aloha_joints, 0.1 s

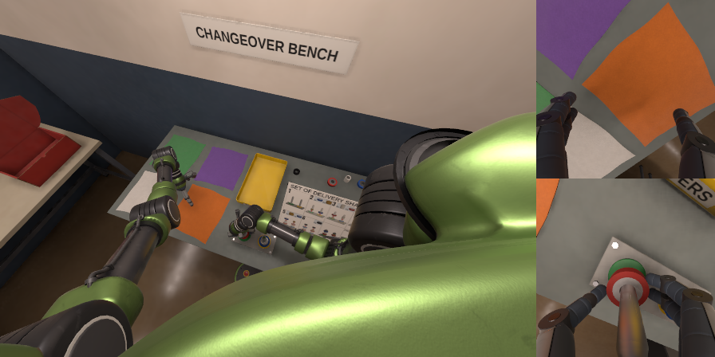R joints -40 -14 98 32 -58 124, 305 27 63, 0 -1 -100, -10 -99 1, 52, tips 0 -34 145, 12 35 147, -12 36 147. L joints 0 39 36 0 -116 0, 599 221 123, 0 0 -100, -100 0 0, 126, tips 0 75 145, 12 -74 147, -12 -74 147. Torso joints 845. Base. Head -22 62. Camera 94 -24 981, 43 -18 -88, -37 -93 0
[0.000, 0.682, 0.637, 0.000, -2.017, 0.000, 1.00, 0.000, 0.075, 0.145, 0.012, -0.074, 0.147, -0.012, -0.074, 0.147, -0.694, -0.245, 1.704, 0.554, -1.006, 2.171, 0.41, 0.000, -0.034, 0.145, 0.012, 0.035, 0.147, -0.012, 0.036, 0.147, 0.845, 0.000, 0.000, 0.000, -0.383, 1.083]

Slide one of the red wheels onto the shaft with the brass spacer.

[0.000, 0.682, 0.637, 0.000, -2.017, 0.000, 1.00, 0.000, 0.075, 0.145, 0.012, -0.074, 0.147, -0.012, -0.074, 0.147, -0.695, -0.245, 1.704, 0.554, -1.006, 2.172, 0.54, 0.000, -0.046, 0.145, 0.012, 0.047, 0.147, -0.012, 0.048, 0.147, 0.845, 0.000, 0.000, 0.000, -0.383, 1.083]
